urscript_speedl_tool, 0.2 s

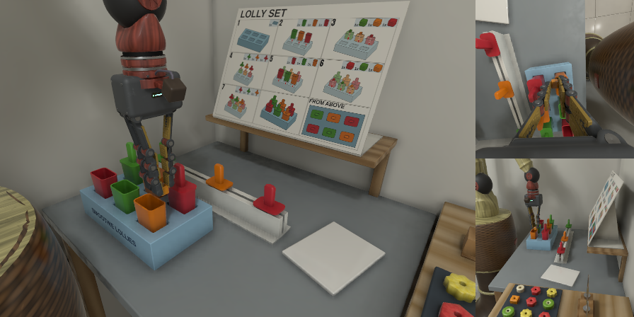R -133 240 435, 2 100 0, -71 1 -70, 17. Camera 394, 0 42 91, 100 -1 0

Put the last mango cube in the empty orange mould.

speedl(in_tool([-0.065, 0.067, 0.040, 0.02, -0.01, -0.32]), a=5)
rq_move(224)
